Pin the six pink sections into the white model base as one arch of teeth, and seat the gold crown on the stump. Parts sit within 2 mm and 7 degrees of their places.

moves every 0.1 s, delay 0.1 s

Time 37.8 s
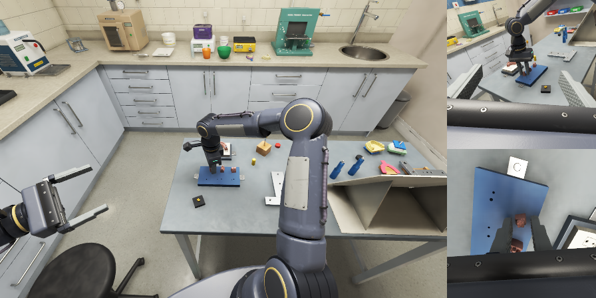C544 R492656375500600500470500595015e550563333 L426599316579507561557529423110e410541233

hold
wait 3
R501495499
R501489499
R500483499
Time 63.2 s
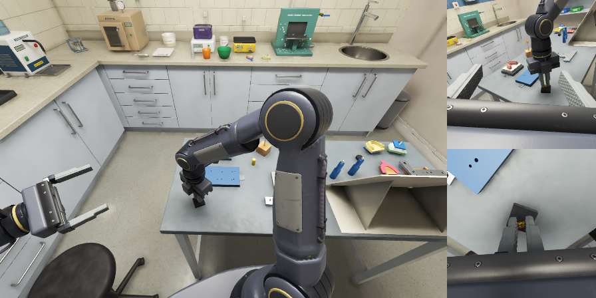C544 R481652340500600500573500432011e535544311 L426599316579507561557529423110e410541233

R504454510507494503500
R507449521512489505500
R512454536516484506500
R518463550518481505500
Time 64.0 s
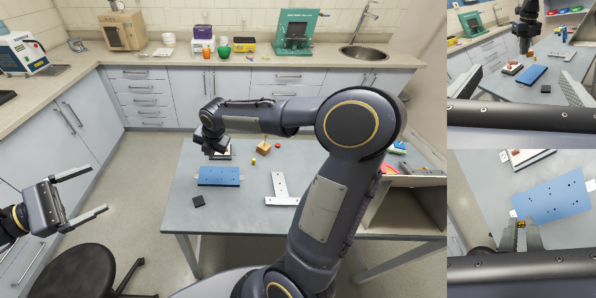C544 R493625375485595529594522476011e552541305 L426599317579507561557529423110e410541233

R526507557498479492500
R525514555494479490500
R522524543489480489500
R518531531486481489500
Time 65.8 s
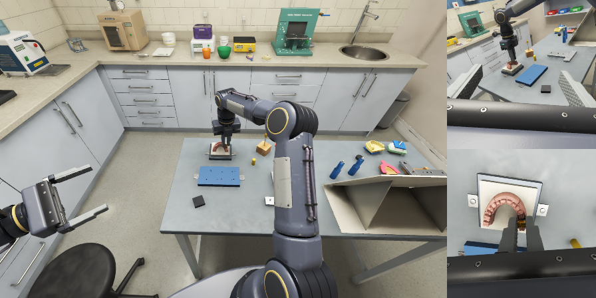C544 R507647403500600501598500519011e543566336 L426599316579507561557529423110e410541233

R501504499
R501503499
R500502499
hold
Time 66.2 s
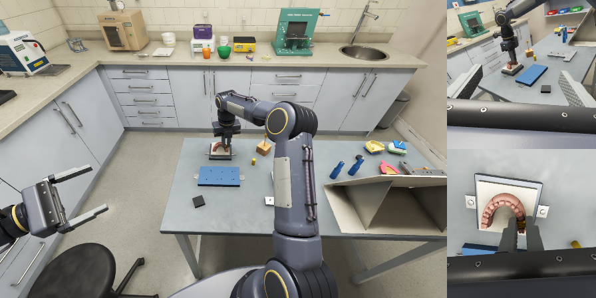C544 R507648403500600501598500519011e543566336 L426599316579507561557529423110e410541233

R500499499
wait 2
R501499500501499500510
hold
R501499499500500500500
hold
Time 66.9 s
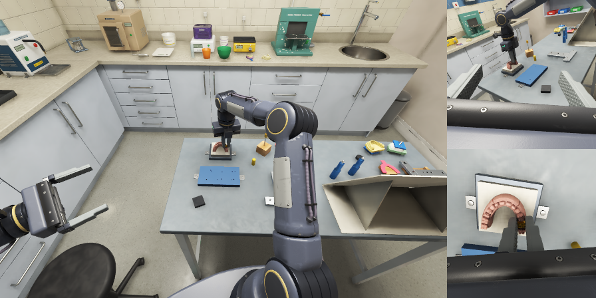C544 R507648403500600502598500520011e543566336 L426599316579507561557529423110e410541233

R500499499
hold
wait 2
R501494499
R501487499500500500540
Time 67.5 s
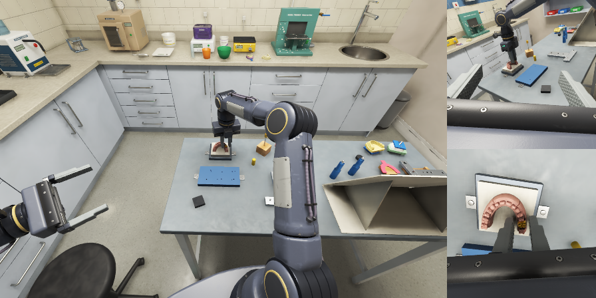C544 R507648403500600501598500520021e543566336 L426599316579507561557529423110e410541233

R500475499502500500540
R500465498504500501540
R502454494507500502540
R503447488509500503540
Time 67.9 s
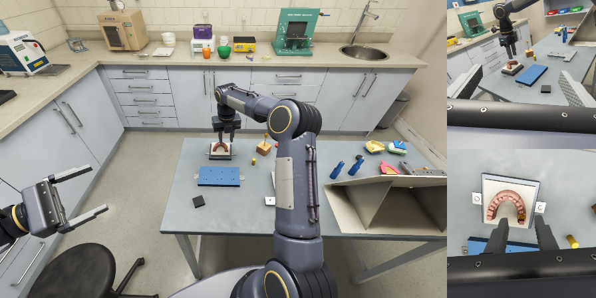C544 R507636402499600505598500520051e545559330 L426599316579507561557529423110e411541233

R505453479511500503540
R508463471512500503540
R510479464512500503536
R511490460512500503500
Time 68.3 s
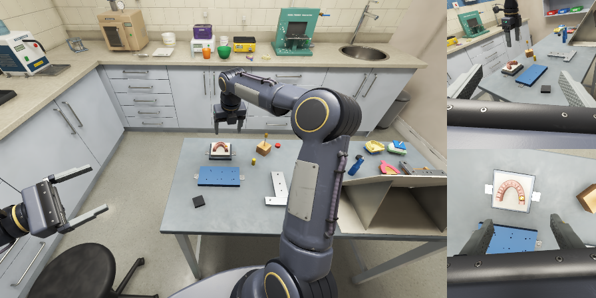C544 R509618393495597522598501520096e555545311 L426599316579507561557529423110e410541233

R510497463511500503500
R508499469510500503500
R505499479508500502500
R504499487505500502500
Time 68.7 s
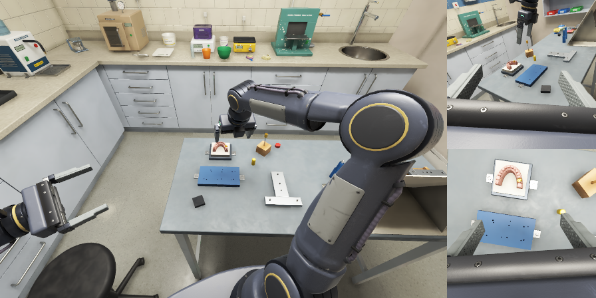C544 R513617379490592538598502520110e562539295 L426599317579507561557529423110e410541233

R503500494502500501500
hold
hold
R500499499
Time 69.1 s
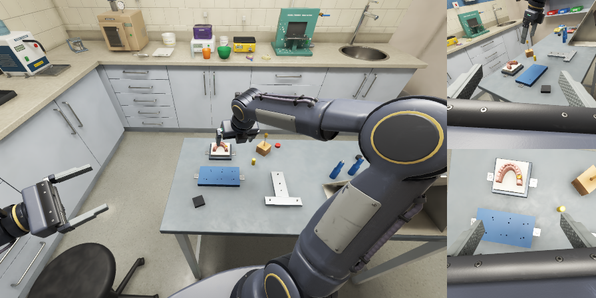C544 R514617377489591541598502520110e563538293 L426599317579507561557529423110e410541233

hold
hold
hold
hold
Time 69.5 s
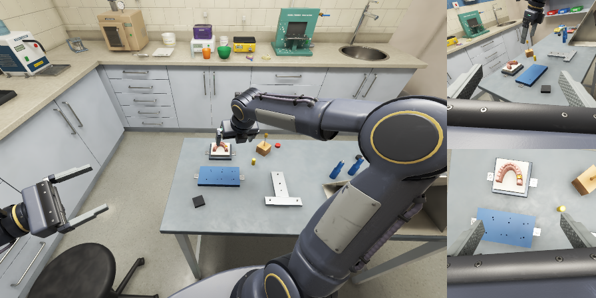C544 R513617377489591540598502520110e563538293 L426599317579507561557529423110e410541233

hold
hold
hold
hold
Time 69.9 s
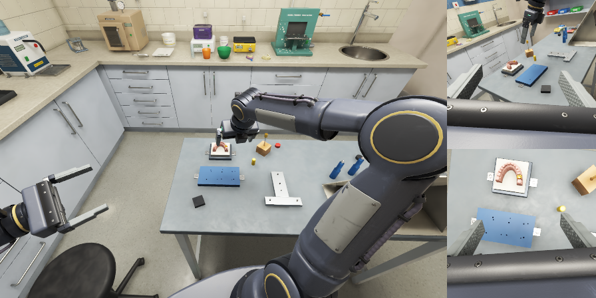C544 R513617377489591540598502520110e563538293 L426599317579507561557529423110e410541233

done
